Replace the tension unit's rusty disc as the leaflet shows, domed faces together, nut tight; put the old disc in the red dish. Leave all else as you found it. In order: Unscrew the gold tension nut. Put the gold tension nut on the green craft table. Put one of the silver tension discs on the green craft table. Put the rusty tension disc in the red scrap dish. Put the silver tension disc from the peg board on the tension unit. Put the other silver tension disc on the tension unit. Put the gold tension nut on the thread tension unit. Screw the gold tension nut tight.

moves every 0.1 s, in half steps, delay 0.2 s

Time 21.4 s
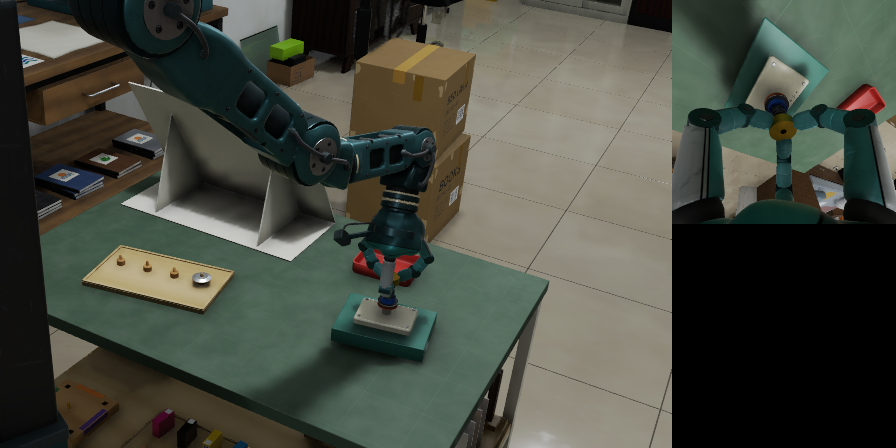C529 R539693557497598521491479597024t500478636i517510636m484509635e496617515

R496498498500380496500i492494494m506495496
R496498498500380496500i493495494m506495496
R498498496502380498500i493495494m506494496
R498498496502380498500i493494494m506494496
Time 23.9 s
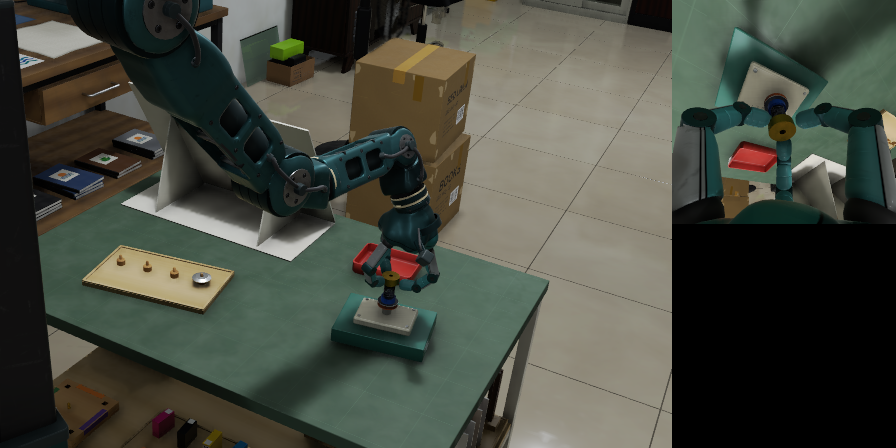C529 R537693556482598511416479549033t500473635i521512636m480512635e490624510

R502500502498612500500
R502500500498612500500i501501501m499501501
R502498500500612500500
R502500500500610500500
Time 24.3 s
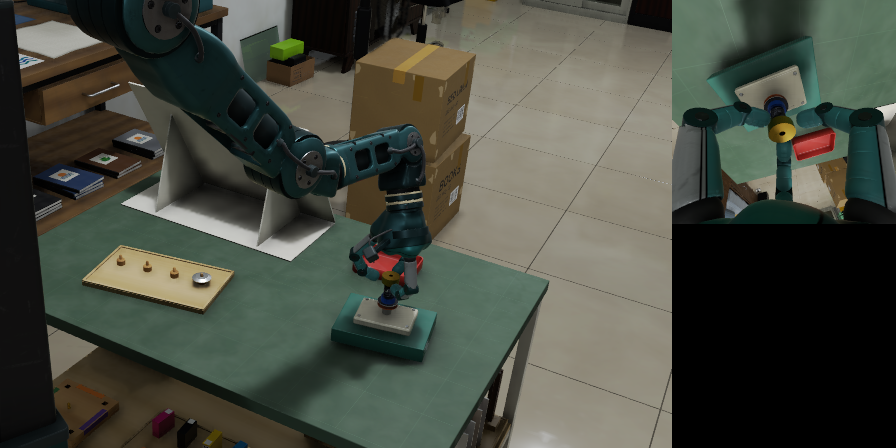C529 R538693557498598521490479597034t500474636i522513636m478513636e494618514

R502500500500610500500
R502498500500610500500
R502500498500612500500
R504500498500612500500
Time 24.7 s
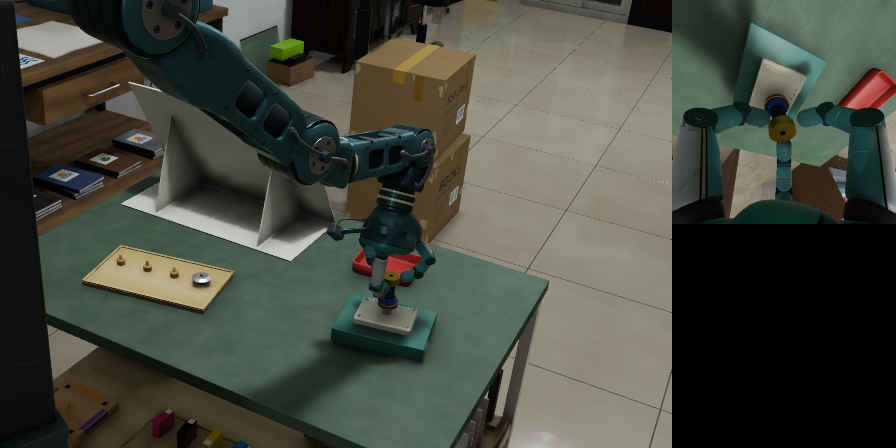C529 R539693557514598516564479573035t500474636i522513637m478513636e498615515

R502500498500610500500
R500500498502610500500
R500500498502610500500
R500500496502612500500
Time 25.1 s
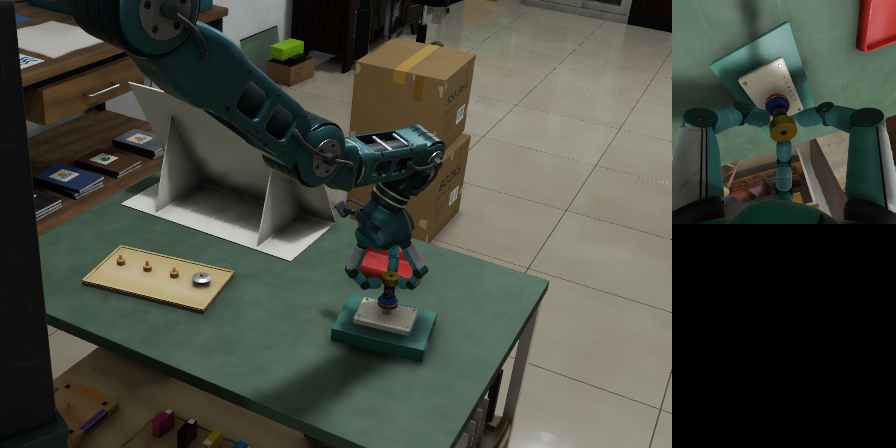C529 R539693557521598500598479502035t500474636i522513637m478513636e498616512

R502500498500612500500
R500500498500610500500
R500500498500610500500
R498500498502610500500
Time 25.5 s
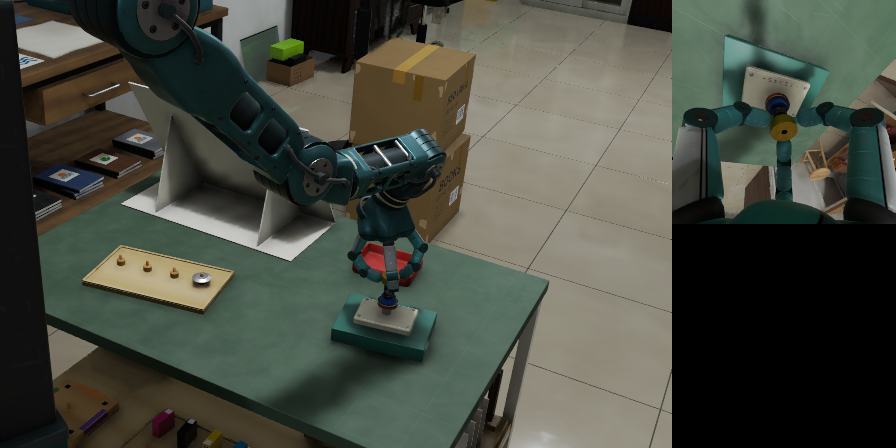C529 R539693556514598484567479429035t500474636i522513637m478513636e496621508

R498500498502612498500
R496500498500612498500
R496500500500610500500
R498500500500610500500
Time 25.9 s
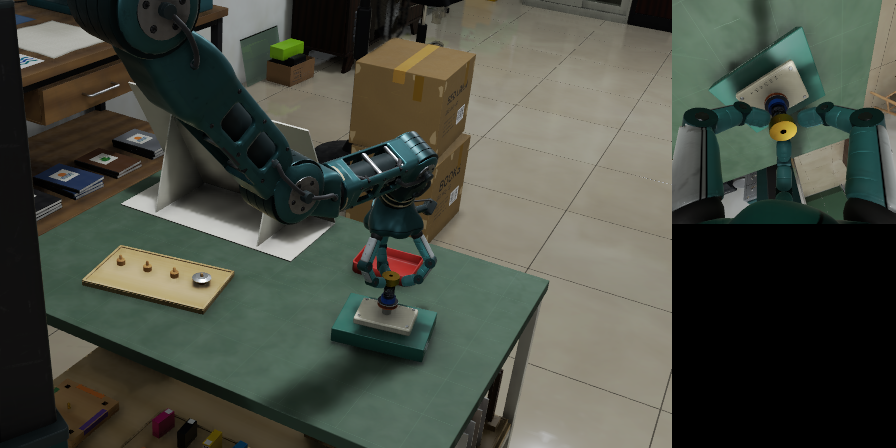C529 R538693555498598479493479403035t500474636i522513637m478513636e491626505

R500500502500586498500
R498500502502542498500
hold
hold
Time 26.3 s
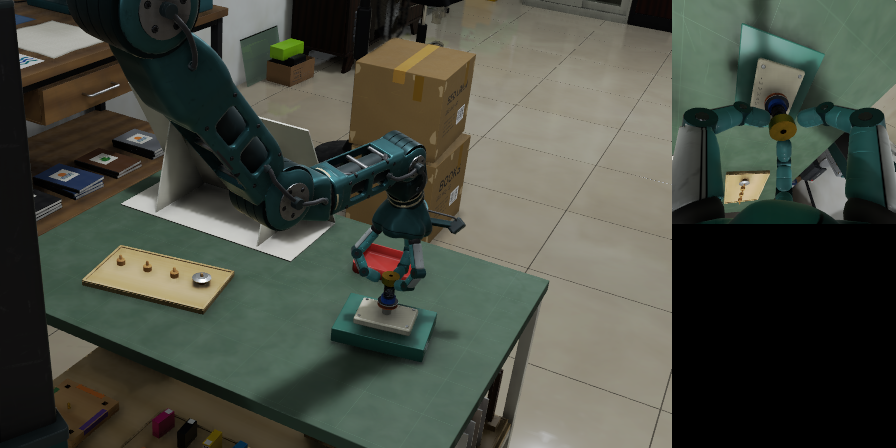C529 R538693556489598483447479417035t500474636i522513637m478513636e489627504

R500500500
R500502500498498500500t500505500i495497500m504497500
R500500500498494500500
R500500500500488500500t500505500i495497500m504497500
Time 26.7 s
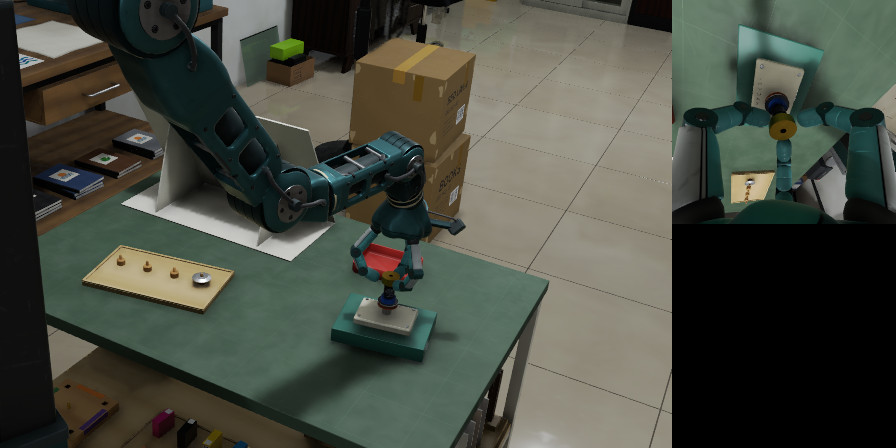C529 R538693556489598482448479417030t500476637i520512637m480512637e489627504

R500500498500482500500t500498500i496498500m504497500
R498500498500456500500t500501498i496498497m504498498
R500500498500418502500t500505496i493496494m507496494
R502500500500392502500t500509495i490494492m508495493
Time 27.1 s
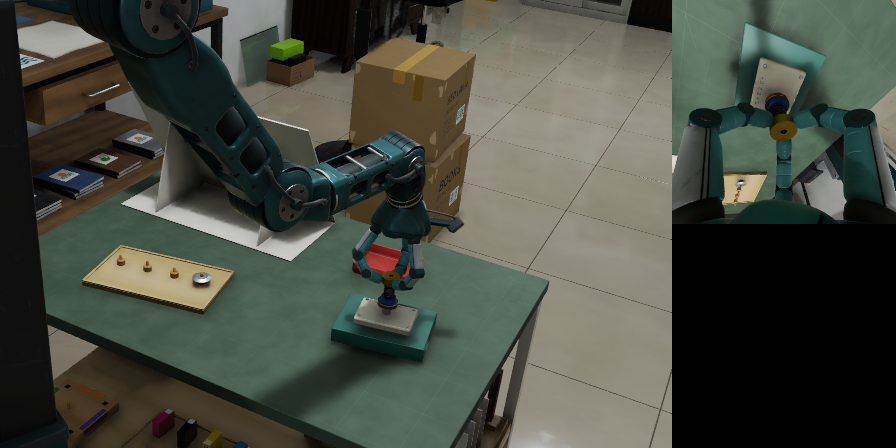C529 R538693555493598480464479409026t500476637i517510637m483510637e489627504

R502498502500382500500i491495494m507496495
R500498502500380500500
R500496502500380502500
R500496502500380502500i492494494
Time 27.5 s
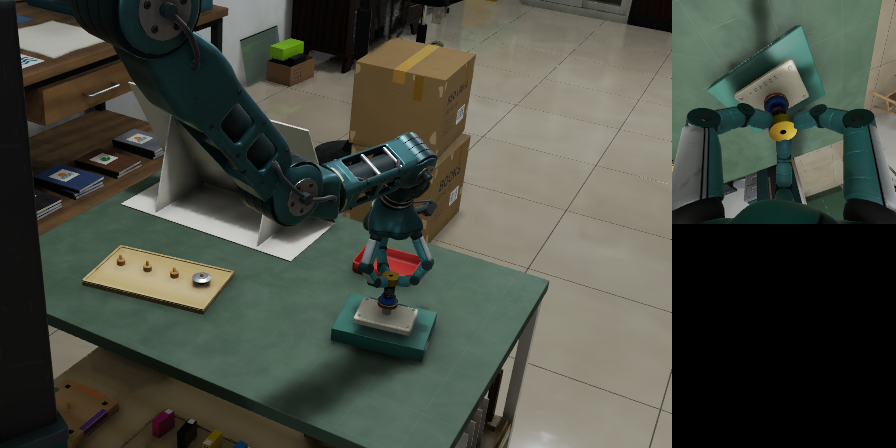C529 R539693555512598482553479418023t500478635i517510636m484509635e493624505

R500498502500380500500
R498498502500382500500
R498498502498380500500
R496498502498380500500
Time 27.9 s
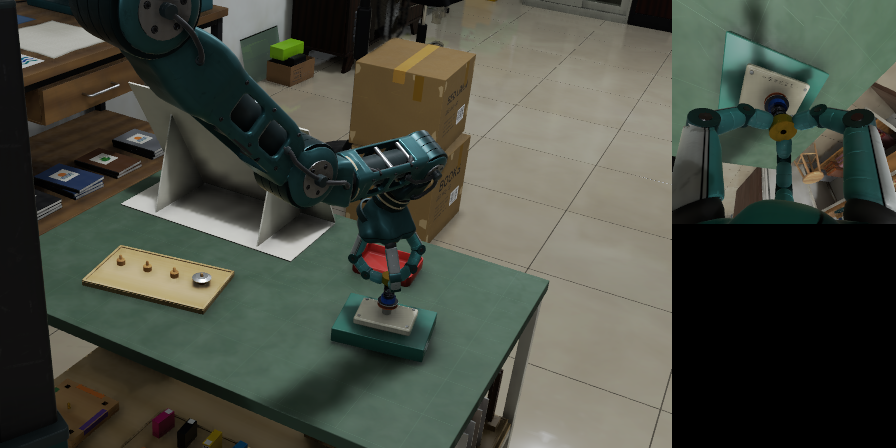C529 R540693556521598499597479489023t500478636i517510636m484509635e497619510

R496498502498380500500i492494494m506495496
R496498502498380500500i492494494m506495496
R496496500498382498500i492494494m506495496
R496498500498380498500i492494494m506495496
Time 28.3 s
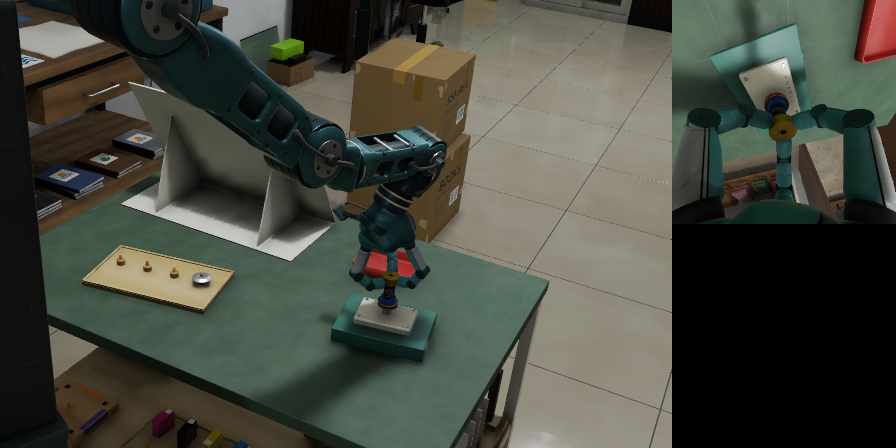C529 R539693557516598514577479560023t500478636i517510636m484509635e499614514

R496498500498380498500i492493494m507495495
R496498498498380498500i492493494m507495495
R496498498500380498500i492493494m507495495
R496498498500380498500i493493494m507495495
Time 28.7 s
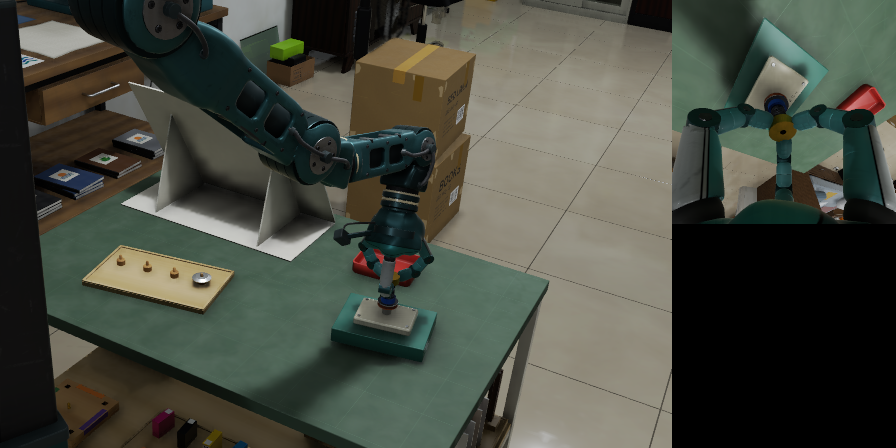C529 R538693557497598521491479597023t500478636i516509636m484509635e496616515

R496498498500380498500i493493494m506495495
R498498496500380496500i493493494m506495495
R498498496502380496500i493493494m506495496
R498498496502380498500i493493494m506494496
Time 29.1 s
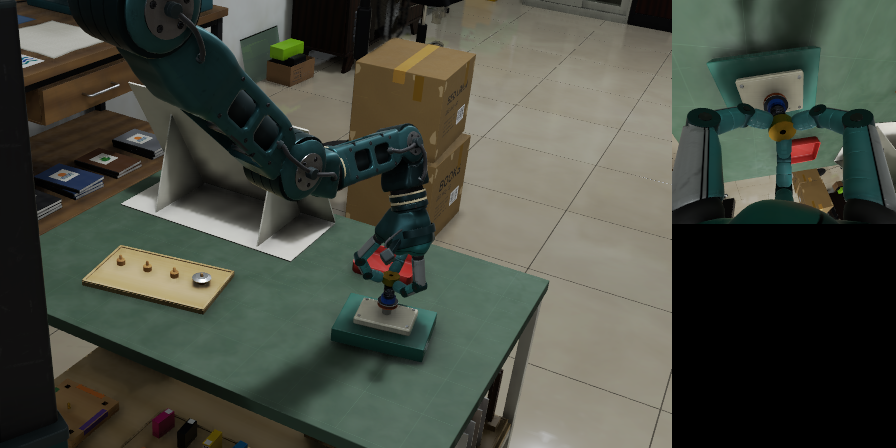C529 R537693557481598511419478554023t500478636i516509636m484509635e491622511

R500498498502380498500t500507497i493493494m506494496
R500498498502380498500i493493494m506494496
R500498498502382498500i493493494m506494496
R502498498502408498500t500507496i493493493m505494495
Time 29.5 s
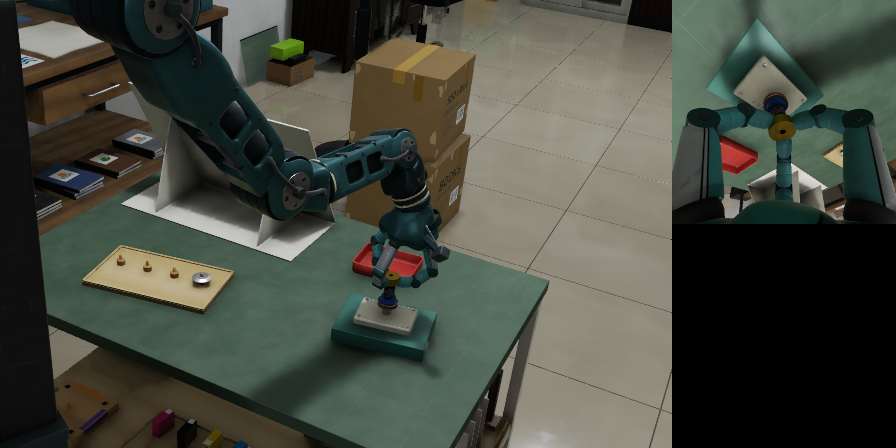C529 R537693556479597493407478471023t500477636i516509636m484509635e489626507

R502498500502454498500i493493494m505494495
Rt500508496i493492493m505494495
Ri493492494m505494496
Ri493492494m505494496
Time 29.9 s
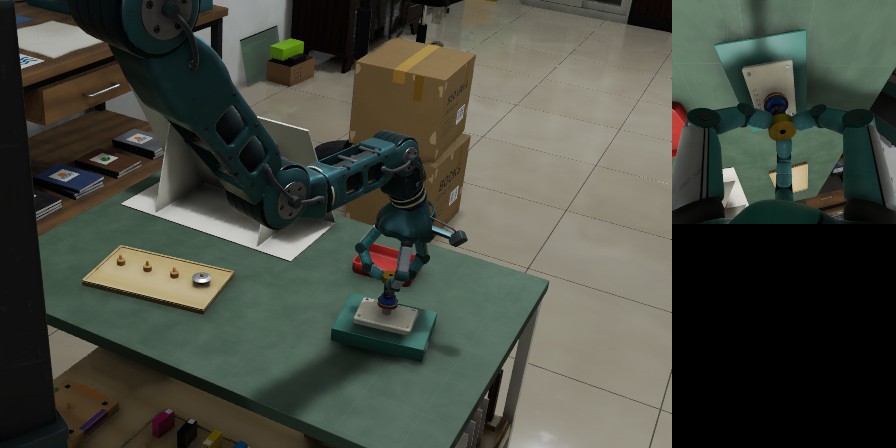C529 R537693556483598487420479443023t500477636i516509636m484509635e488627505

Ri493492494m505494496
Ri493492494m505494496
R502496502i493492494m505494496
Ri493492494m505494496
Ri493492493m505494495
Ri493492493m505494495
Ri493492494m505494496
Rt500506497i495494495m504495497
R502496500500510500500t500502499i498498498m501498499
R502496500500524500500t500499500i501500500m499500500
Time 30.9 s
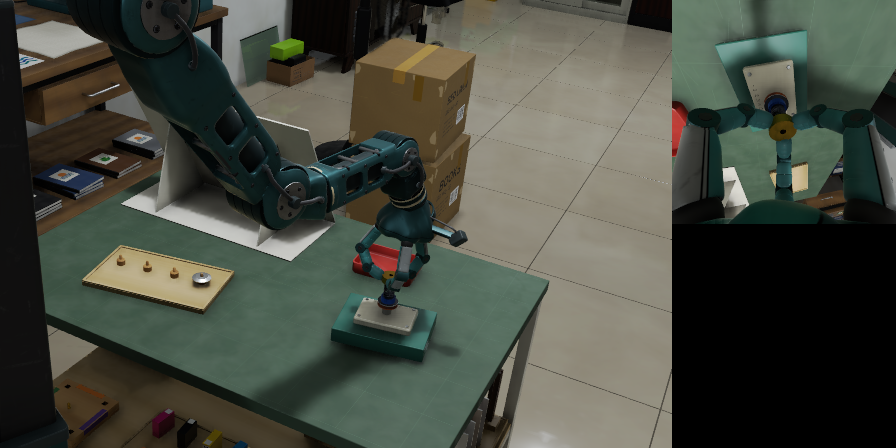C529 R537693556483598488420479444024t500477636i517510636m484509636e488627505

R500496502500558500500t500499500
R500498502500592500500t500498500i501501500m499501500
R500500500500608500500t500498499i502501499m499501499
R500502500500612500500t500496499i503502499m497502499
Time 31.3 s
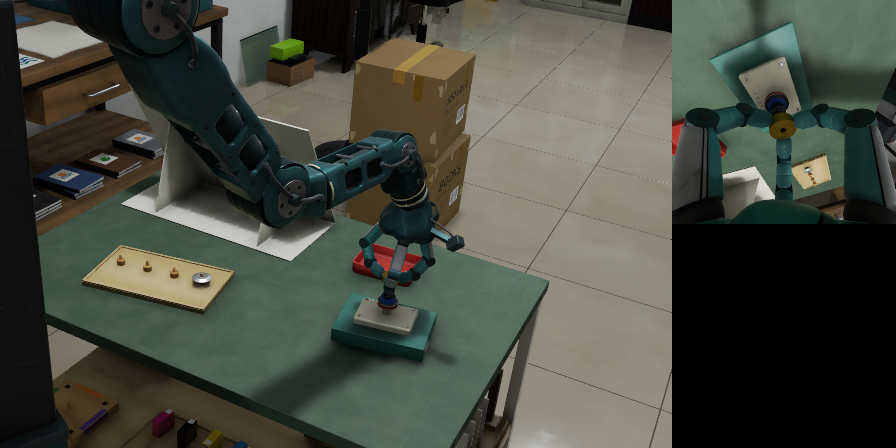C529 R538692556479598498403479490028t500475636i519511637m482510636e488626506

R500500502500612500500
R500500502500610500500t500500501i502501500
R500500502498612500500i502501501m498501501
R500500502498612500500
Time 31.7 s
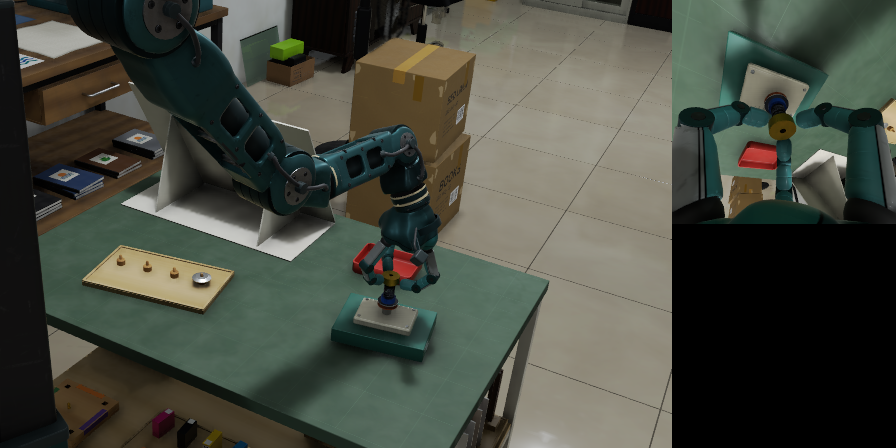C529 R538692557484598515427479565034t500473636i521512636m479512635e491623510

R502500502500610500500
R502500500500610500500
R502500500500610500500
R502498500500612500500
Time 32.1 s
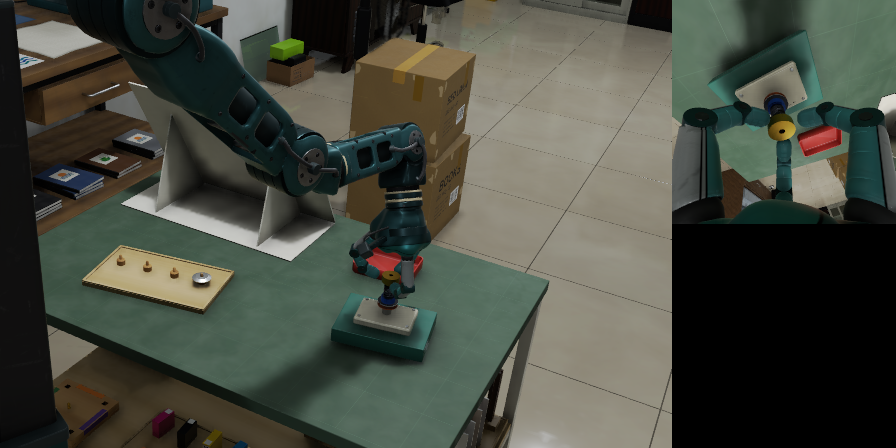C529 R538692557500598521499479598035t500474637i522513637m478513636e495618514

R502498498500612500500
R502500498500612502500
R502500498500610502500
R504500498500610500500
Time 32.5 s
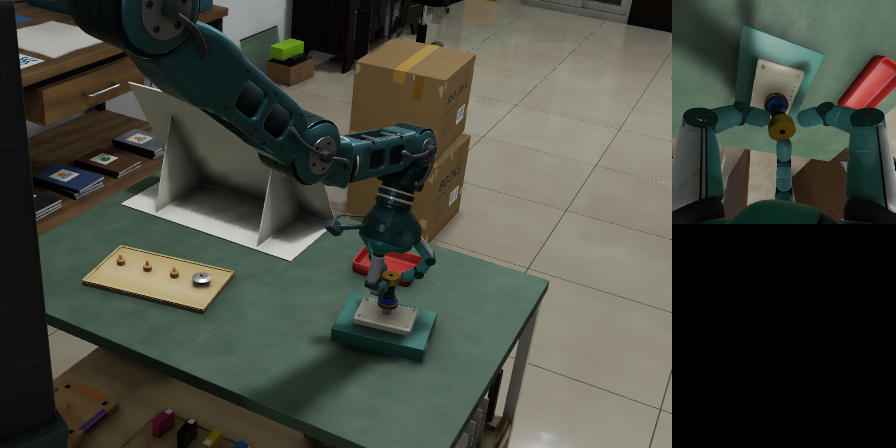C529 R539692557514598515565479573035t500474637i522513637m478513636e498614515

R502500498500610500500
R500500498502610500500
R500500498502612500500
R500500496500612500500
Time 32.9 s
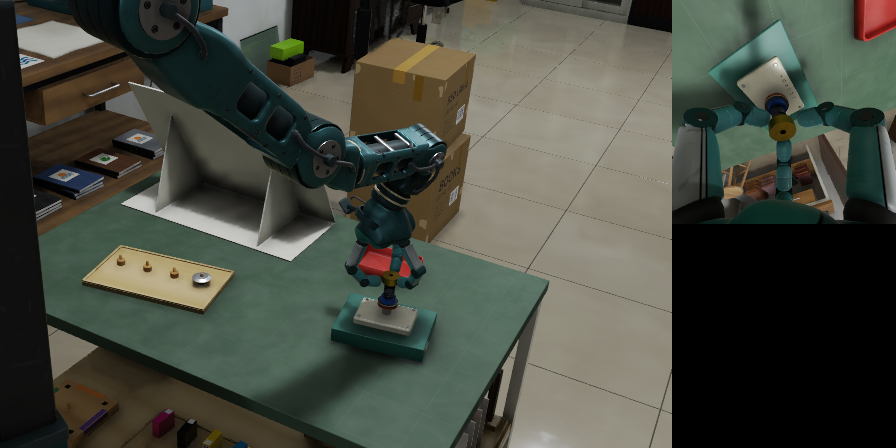C529 R539692557521598500598479502035t500474637i522513637m478513636e499617512

R500500498500610500500
R500500498500610500500
R498500498500612500500
R498500498502612498500
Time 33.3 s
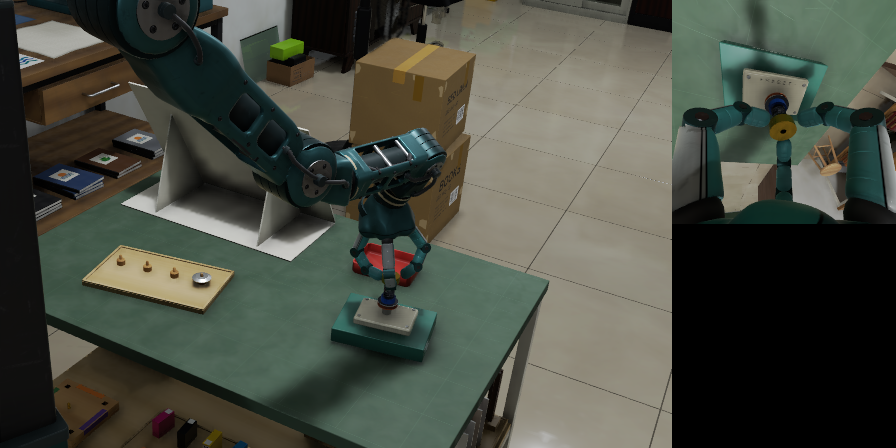C529 R539692556512598483560479423035t500474637i522513637m478513636e496622508

R498500498502610498500
R498500498500610500500
R496500500500610500500
R498500502500602498500
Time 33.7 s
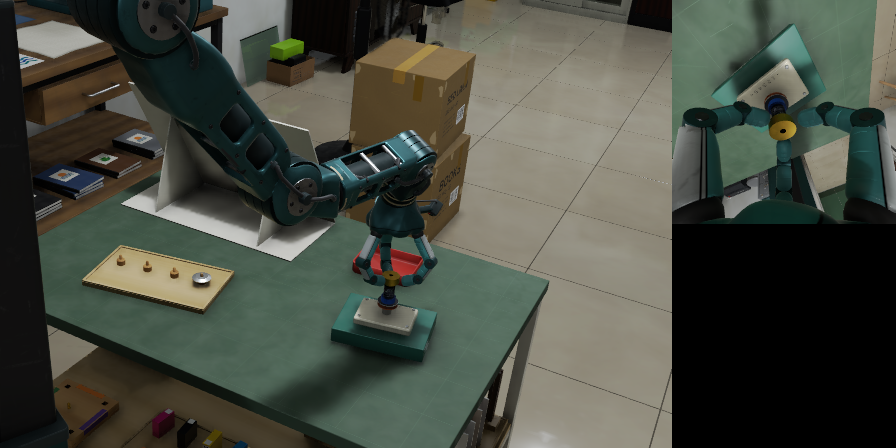C529 R539692555498598479493479403035t500474637i522513637m478513636e491626504

R498502502500564498500
R498500502500524500500
R498500500500504500500
hold
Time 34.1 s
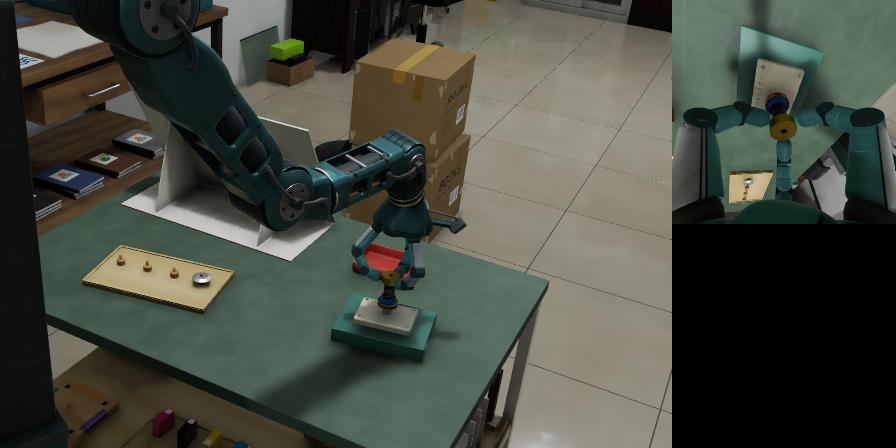C529 R538692556489598483447479418035t500474637i522513637m478513636e489627504

Rt500504500i497498500m502499500
R500500500500496500500t500506500i495497500m504498500
R500500500500490500500m504498500
R500500500500484500500t500499500i495497500m504498500
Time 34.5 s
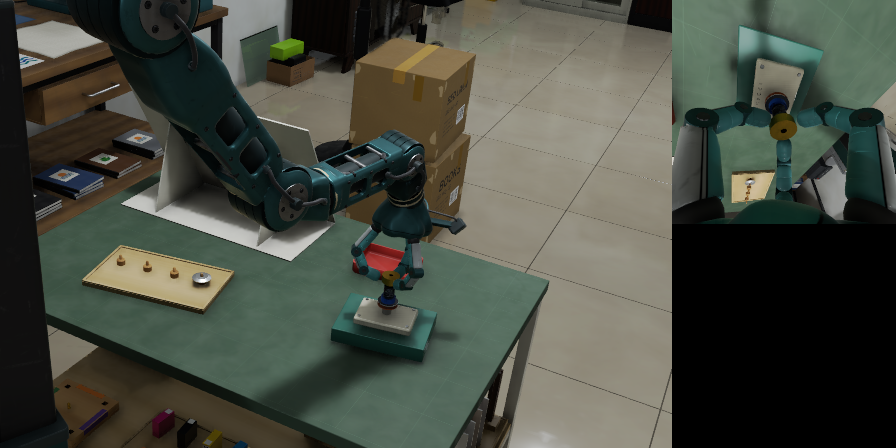C529 R538692556489598482449479417028t500477637i519511637m480511636e489627504

R498500498500474500500t500499499i499499499m501500500
R500500498500438500500t500503498i496497497m504498498
R500500500500402500500t500506497i493496495m506496496
R502498500500384502500i494497496
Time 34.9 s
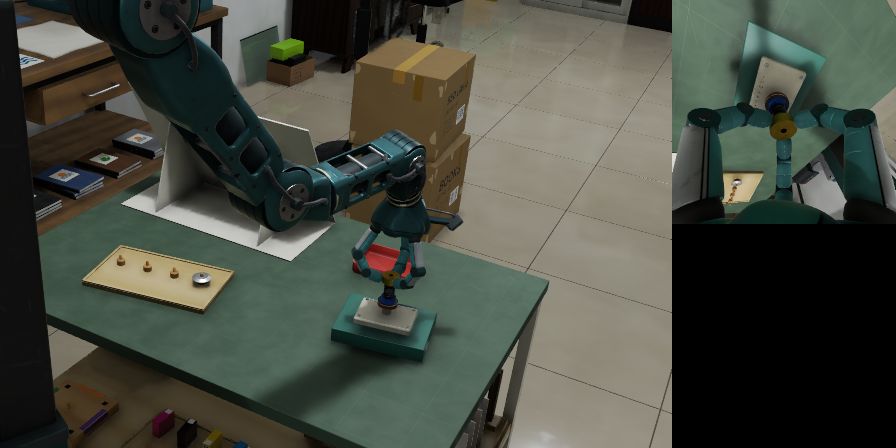C529 R538692555496598479481479404025t500477636i518510636m483510636e490627504

R502498500500382502500i494496495m505497496
R502498502500380500500t500506497i493496495m506496496
R500498502500380500500i492495494m507496495
R500498502500380500500t500507496i491494494m508495495
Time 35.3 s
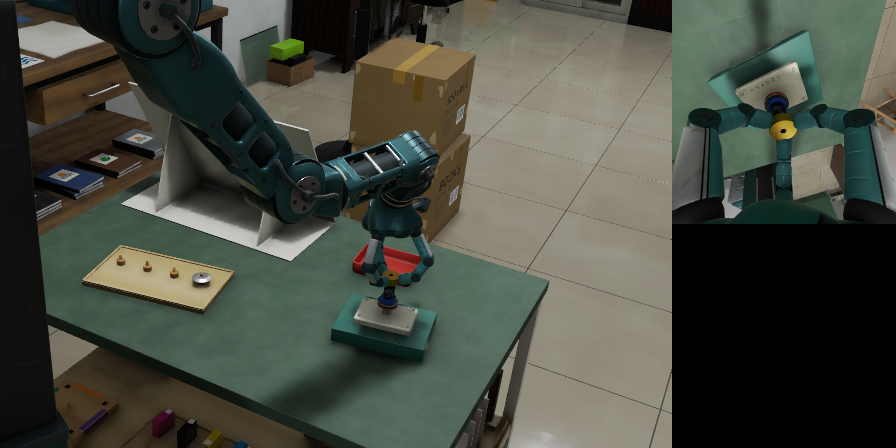C529 R539692555512598482553479418024t500478636i517510636m483510636e494624506

R500498502500382502500
R500498504498380500500
R500498504498380500500m507495495
R498498502500382500500
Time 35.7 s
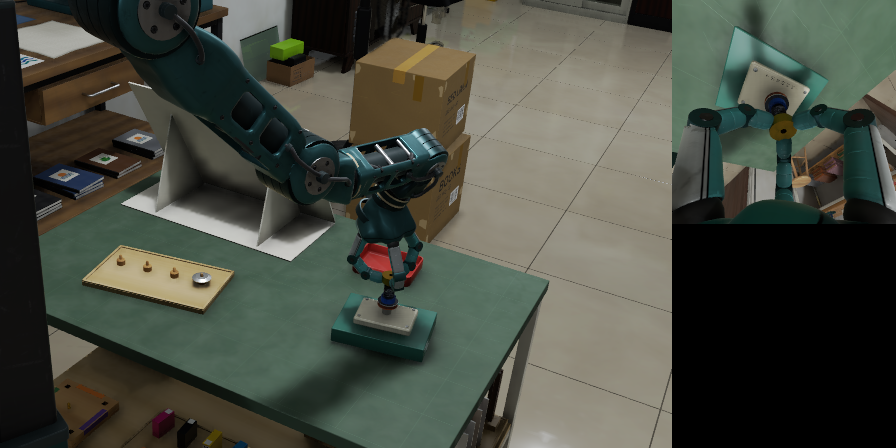C529 R540692556521598500598479500023t500478636i517510636m484510635e498618511

R498498502500382500500
R498498502498380500500
R498498502498380498500
R496498502500380498500
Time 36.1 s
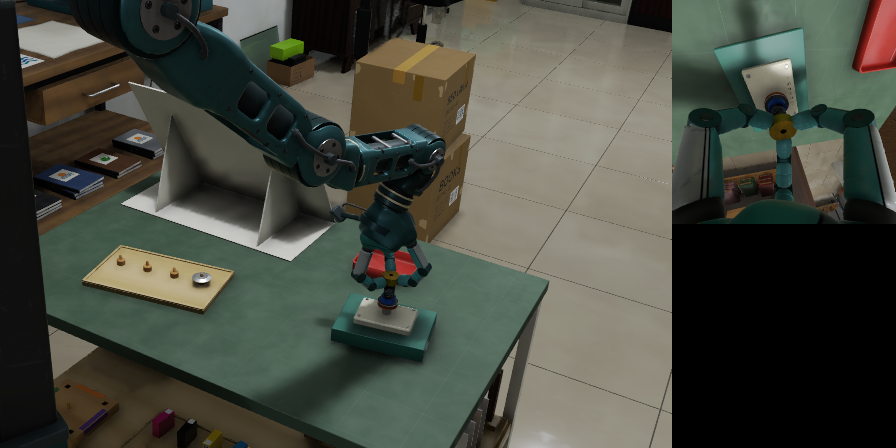C529 R539692557514598515570479568023t500478636i517510636m484510635e499614515

R496498500500380498500
R498498500500380498500
R498498500500380498500
R498498500500380498500i492494494m507494494
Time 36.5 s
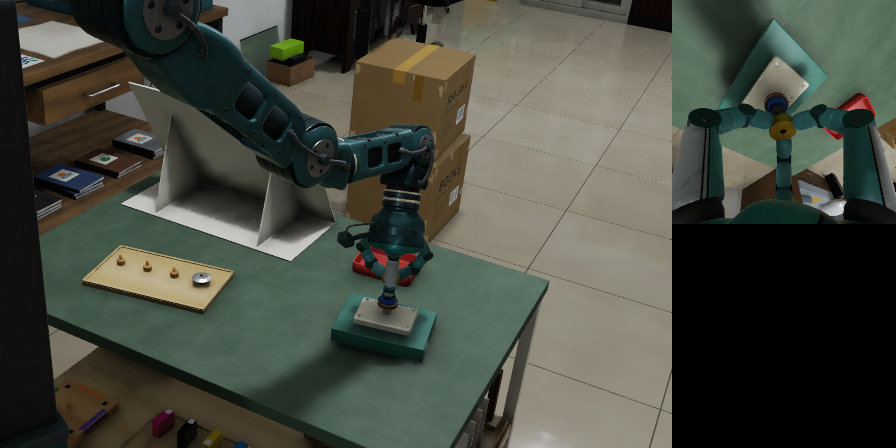C529 R538692557497598521491479597023t500478636i517510636m483510635e495617514

R498498500500380496500i492494494m507494494
R498498498502380496500i492494494m507494494
R498498498502380498500i492494494m507494495
R500498498502380498500i492494494m507494495
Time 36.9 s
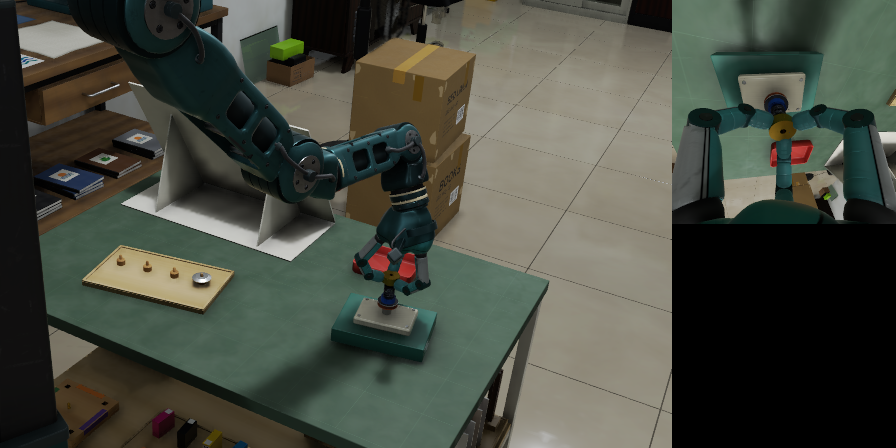C529 R538692557480598509413478545023t500478636i516509636m483510635e491622511

R500498498502380498500i492494494m507494495
R500498498502380498500i492494494m507494495
R500498500504388500500i492494494m507494495
R502498500504432498500i492494494m506494495
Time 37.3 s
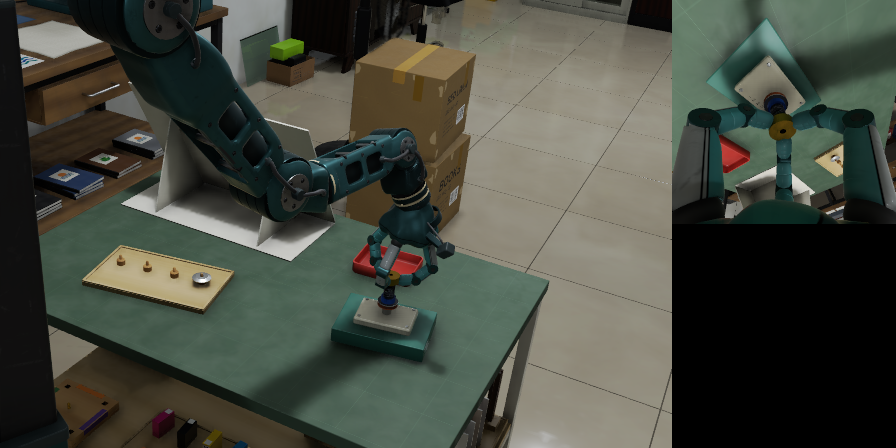C529 R537692556480598490411478461023t500478636i516509636m484509635e488626506

R502498500504476498500i492494494m506494495
Rt500506497i494494495m505495496
Rt500505498i495495496m503496497
Rt500503499i497496498m503497498
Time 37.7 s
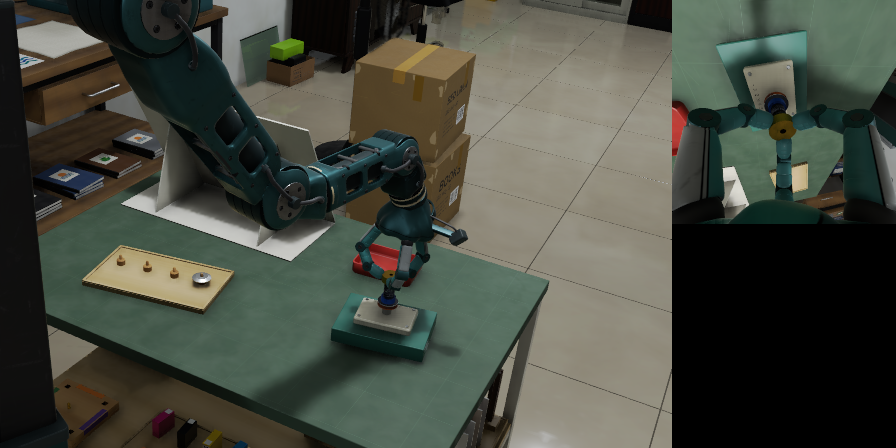C529 R538692556483598488420479444024t500478636i517510636m484509635e488627505

R500498500500508500500t500501499i499499499m501499499
R500498500500524500500t500499500i500500499m501500500
R500498502500564500500i501500500m499500500
R500498502500600500500t500498500i501501500m499501500
R500498502500616500500t500498499i502501499m498501499
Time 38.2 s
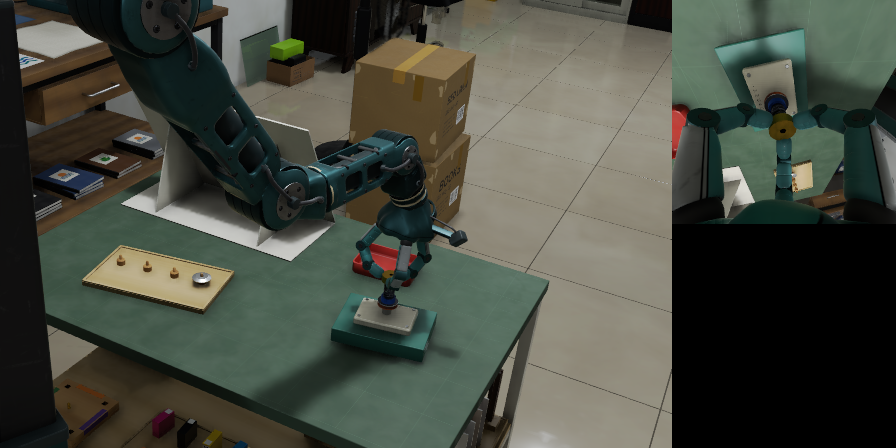C529 R537692556481598492409479463027t500476636i518510636m482510636e488627505

R500500500500618500500t500497499i503502499m498501499
R500500502500620500500i502501500
R500500502500620500500t500500501i503501501m498501501
R502500504500620500500t500501501
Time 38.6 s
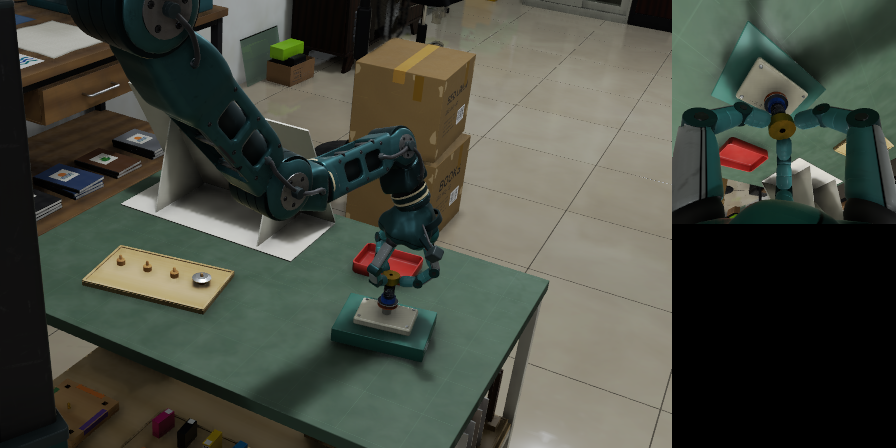C529 R537692556480598508409479536032t500474635i520512635m480511635e490624509

R502500502498618500500m498501501
R502500500498618500500
R502500500500620500500
R502498500500620500500
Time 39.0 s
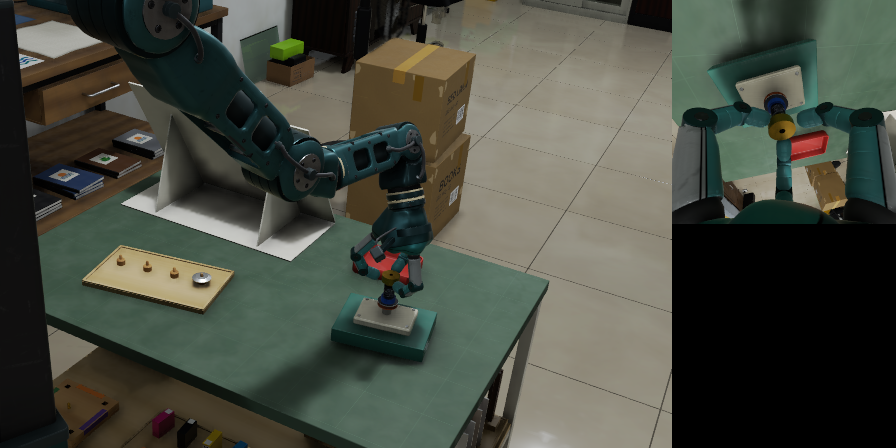C529 R538692557496598521481479596034t500474636i522513636m478512636e494618514

R502498500500618500500
R504500500500618500500
R502500498500618500500
R504498498502620500500
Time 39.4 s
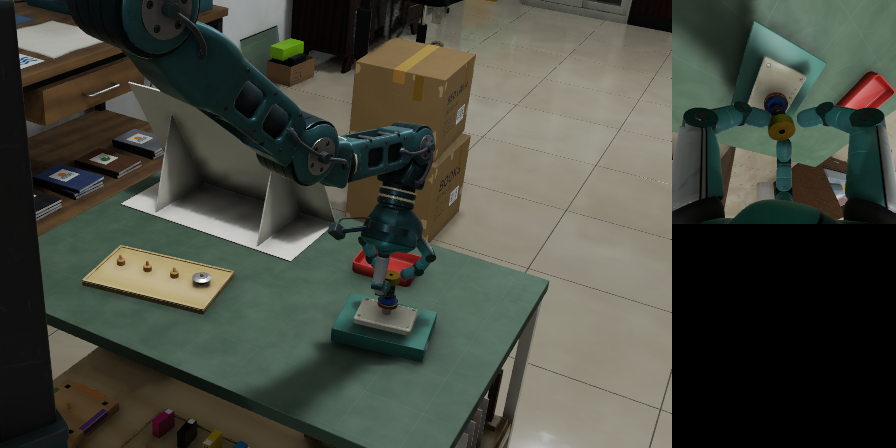C529 R539692557512598517554479581034t500474636i522513636m478513636e498614515

R502500496502620500500
R500500496500618500500
R500500496500618502500
R500500498502620500500
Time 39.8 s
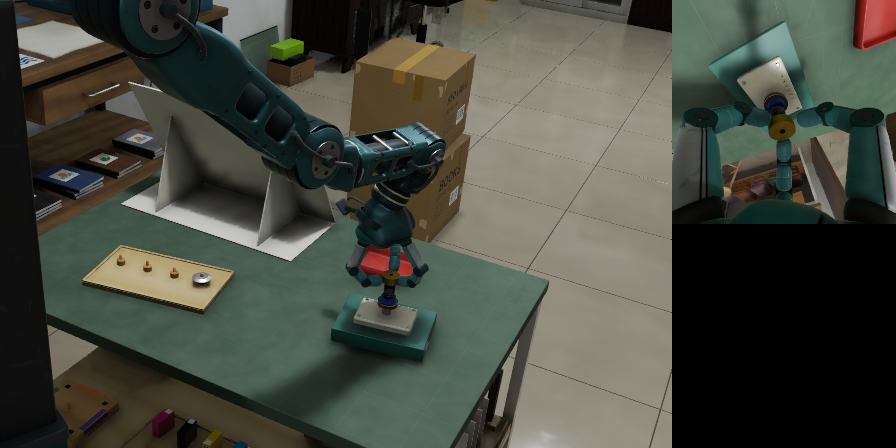C529 R539692557522598502597478509034t500474636i522513636m478513636e498617512

R500502498502618500500
R498500498502618500500
R498500498500618500500
R498500498500618498500
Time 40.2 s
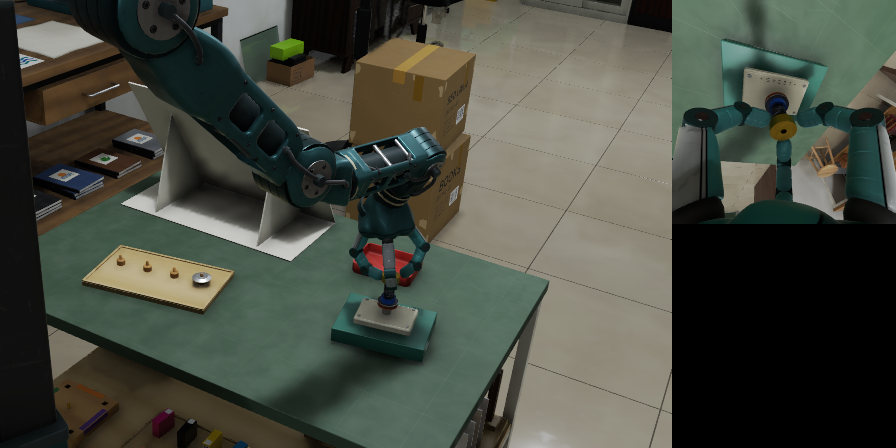C529 R539692556514598485568479430034t500474636i522513636m478513636e495622507

R498500500500618498500
R496500500500620500500
R496500500502612500500
R500500502502570498500
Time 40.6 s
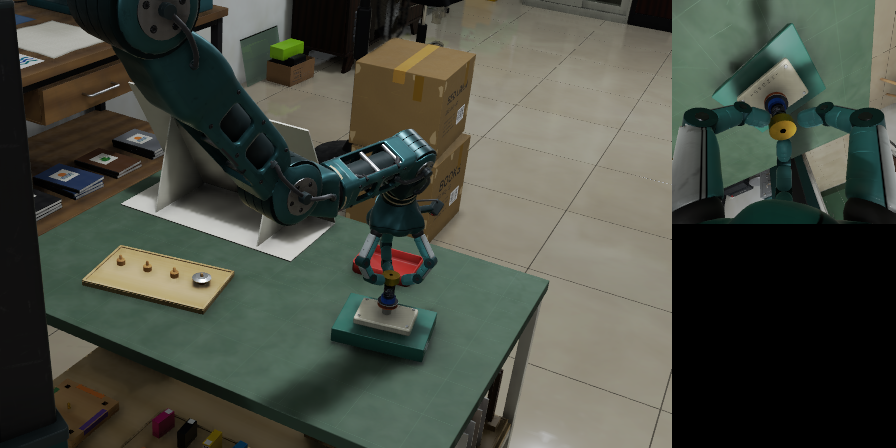C529 R538692555497598479489478403034t500474636i522513636m478513636e491626504

hold
hold
R498500500
Rt500503500i498499500m502499500
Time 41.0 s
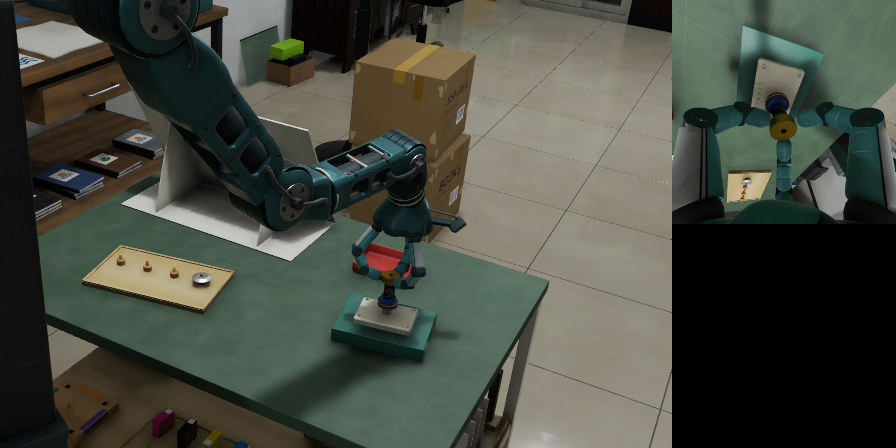C529 R538692556489598482450479416034t500474636i522513636m478513636e489627504

R498500500500496500500t500505500i496498500m504498500
R500500500500492500500t500505500m504498500
R500500500500486500500t500504500i496498500m504498500
R500500498500474500500t500499500i498499500m502499500
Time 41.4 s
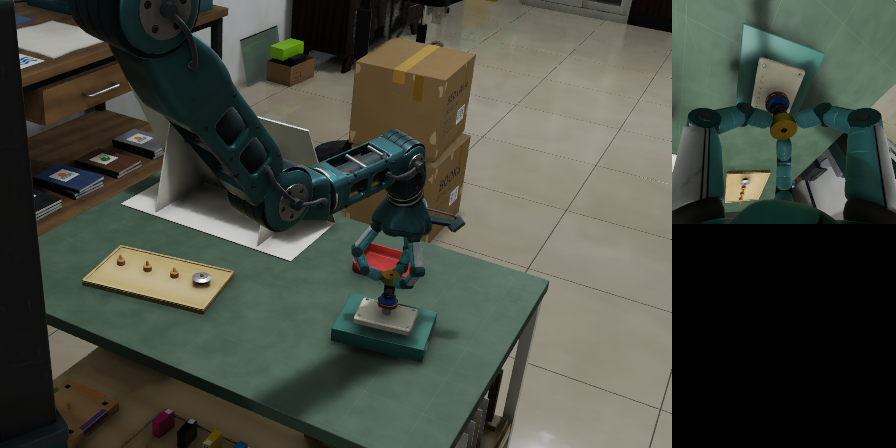C529 R538692556490598482454479414027t500478637i519511636m481511637e489627504

R500500498498440500500t500501498i496498497m504498497
R500500498498406500500t500505497i493496495m507496495
R502500500500390502500t500508495i490494493m509495493
R502498500500386502500i491495494m508495495
